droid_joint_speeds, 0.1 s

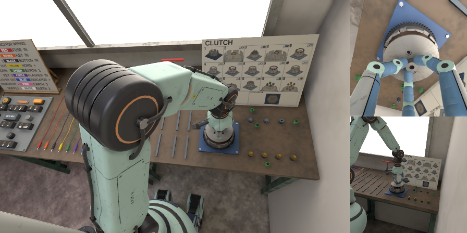R joints 31 16 119 8 36 -38, 339 -215 99, 2 -1 -100, 100 0 2, 16, tips 0 -11 146, 17 10 146, -15 8 146. Torso joints 236. Base. Camera 21 -212 810, 45 23 -87, 15 -97 -18

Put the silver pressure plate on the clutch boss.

[-0.01, 0.12, 0.02, 0.03, -0.14, -0.02, 0.99, 0.000, 0.000, 0.000, 0.000, 0.000, 0.000, -0.001, 0.016, 0.000, 0.000, 0.000, 0.000, 0.00]
